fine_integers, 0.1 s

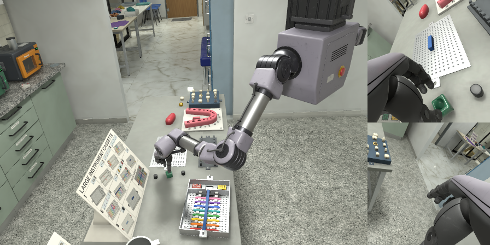R 488 -630 332, 0 0 -100, 100 0 0, 96, tips 15 -12 123, 26 105 124, 5 106 125, -16 106 122, -40 102 103. L 420 474 57, 0 0 -100, -90 44 0, 37, tips 15 -21 124, 23 -73 125, 5 -73 126, -11 -40 66, -27 -38 59. Base. Camera -514 1097 946, 68 -54 -50, -66 -75 -8
48841,-62990,33197,-22213,-22216,4,9600,1501,-1207,12306,2592,10544,12443,500,10634,12532,-1610,10620,12174,-3972,10203,10318,42017,47433,5736,16563,-26664,-11,3747,1531,-2082,12393,2284,-7308,12502,500,-7350,12563,-1129,-3988,6566,-2709,-3781,5938,0,0,0

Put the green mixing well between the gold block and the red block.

48846,-62991,33203,-22215,-22210,-6,9600,1499,-1201,12307,2592,10539,12445,500,10631,12533,-1610,10615,12175,-3972,10200,10320,41970,47354,5390,16665,-26615,-30,3733,1536,-2052,12397,2304,-7323,12505,500,-7343,12567,-1176,-3971,6563,-2712,-3779,5947,-16,-10,2
